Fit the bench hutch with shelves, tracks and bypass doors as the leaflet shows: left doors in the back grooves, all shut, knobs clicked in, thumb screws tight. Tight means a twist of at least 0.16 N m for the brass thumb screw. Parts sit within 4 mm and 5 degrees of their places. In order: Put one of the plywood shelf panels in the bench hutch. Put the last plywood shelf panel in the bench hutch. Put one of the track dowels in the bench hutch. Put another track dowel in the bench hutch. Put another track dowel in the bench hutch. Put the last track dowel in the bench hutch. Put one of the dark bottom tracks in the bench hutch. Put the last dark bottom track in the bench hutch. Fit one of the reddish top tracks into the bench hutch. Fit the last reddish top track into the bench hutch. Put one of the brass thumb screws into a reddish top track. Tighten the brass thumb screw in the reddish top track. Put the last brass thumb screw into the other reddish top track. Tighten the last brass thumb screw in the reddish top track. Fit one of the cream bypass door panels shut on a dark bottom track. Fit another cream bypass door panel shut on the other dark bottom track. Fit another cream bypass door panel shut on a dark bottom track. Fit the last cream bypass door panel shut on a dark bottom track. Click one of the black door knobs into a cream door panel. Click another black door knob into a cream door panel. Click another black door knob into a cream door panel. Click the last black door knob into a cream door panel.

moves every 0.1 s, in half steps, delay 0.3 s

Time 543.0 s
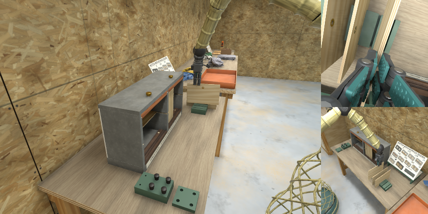C525 R565600570506600501466503406006e583453489

R529458398489496460500
R527462397487496461500
R527462394487496461500
R527464394486496463500
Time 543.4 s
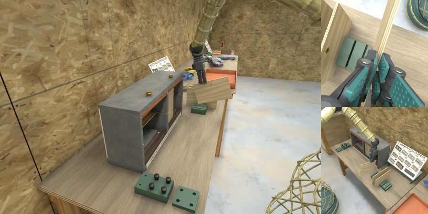C525 R571591548533594496472506404006e574454464

R527466394484498462500
R526470396484498462500
R525474400484496462500
R524480407484496462500
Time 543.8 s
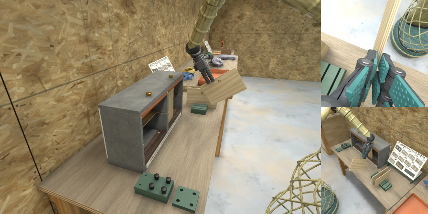C525 R576583526556582489476504403006e570456445

R521486414484494462500e491524461
R518496423483492464500e495514488
R516502436485490465500e494518499
R514508448486486466500e487536486
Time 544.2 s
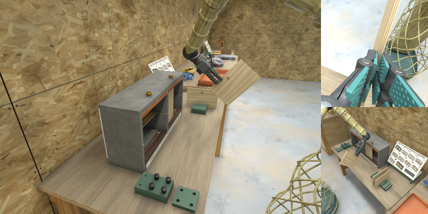C525 R582578505576562483479499402006e569460433

R510514455486484466500e485540494
R508520463488482467500e485538510
R506524476489478469500e485546503
R505530487488478471500e482554500
